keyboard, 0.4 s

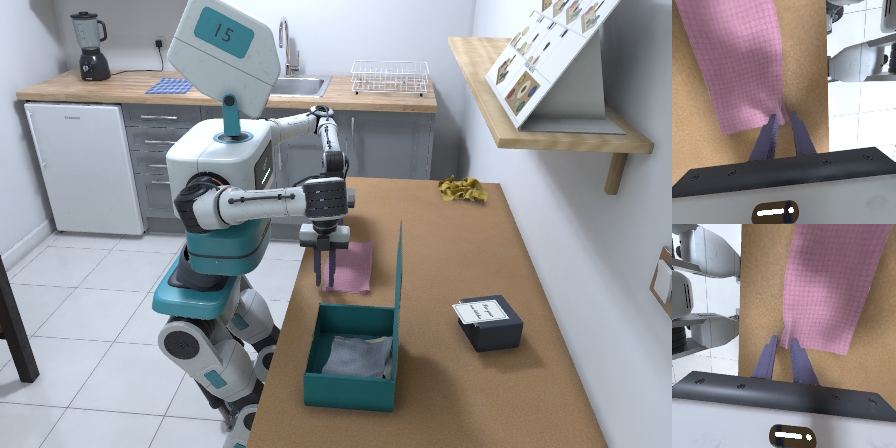R -28 845 1261, 0 100 0, 100 0 -10, 24. L -4 845 1507, 0 100 0, -100 0 10, 24. Base. Camera 1673, 0 47 88, 100 0 0

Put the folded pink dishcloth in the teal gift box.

R> d7 r25 w3 q3 z6 L> a4 r25 s2 q3 z6
